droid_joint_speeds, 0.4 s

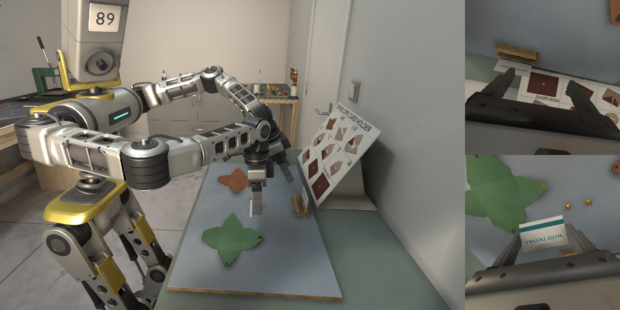R joints 87 17 -85 72 -96 90 -132, 537 -66 86, 7 1 -100, -10 99 0, 85. L joints 107 16 -120 74 -93 59 -113, 620 100 108, 46 5 -88, -10 99 0, 100. Torso joints 421. Base. Camera 581 -729 494, -16 91 -38, 98 17 0

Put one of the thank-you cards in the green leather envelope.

[-0.11, 0.04, -0.05, -0.53, 0.53, 0.68, -0.49, 0.25, -0.19, -0.42, 0.07, -0.49, 0.04, 0.05, -0.04, 0.09, 0.003, 0.000, 0.000, 0.000]
